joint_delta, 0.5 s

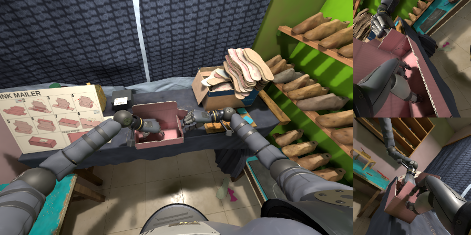R joints 24 33 -27 78 123 -72 -92, 500 -122 835, 7 73 -68, 2 68 73, 8, tips 15 28 124, 16 59 124, 6 44 74, -10 40 66, -21 39 59. L joints 45 29 -62 89 70 -57 -44, 520 37 766, 15 1 -99, -7 100 -1, 58, tips 13 3 124, 14 -96 126, 6 -44 73, -10 -41 65, -21 -40 58. Torso joints 668. Base. Head -10 50. Camera 123 -14 1375, 64 -11 -76, -17 -98 0

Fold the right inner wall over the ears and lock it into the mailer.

R496467499455529498452506t500499500i498511502m500500501r500501500l500500500 L495497497483505504486501t501501500i500498499m500500500r500500500l500500499 T499 B500500500
